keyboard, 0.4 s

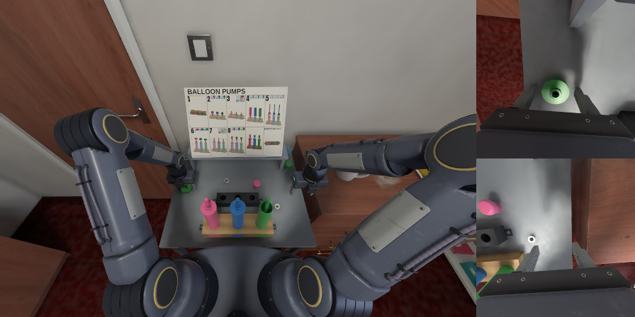R 258 622 326, 0 100 0, 100 0 1, 67. L -252 729 406, 0 100 0, 100 0 0, 76. Base. Camera 744, 0 78 63, 100 0 0

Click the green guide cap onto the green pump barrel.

L> x40
